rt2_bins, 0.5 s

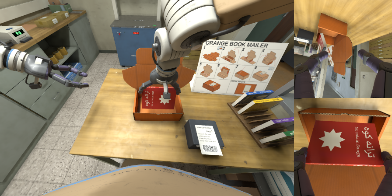R 388 -54 1029, 24 0 -97, 2 100 0, 126, tips 0 -77 144, 0 84 139. L 400 250 1092, 26 -72 -64, 89 44 -13, 62, tips 0 39 146, 0 -39 147. Base. Head 0 52. Camera 97 2 1360, 62 0 -79, 0 -100 0

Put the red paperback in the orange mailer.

0 129 128 68 128 128 128 0 128 128 128 128 128 128 128 129 128 128 128 128 130 128 128 128 128 128 128 128 128 128 128 128
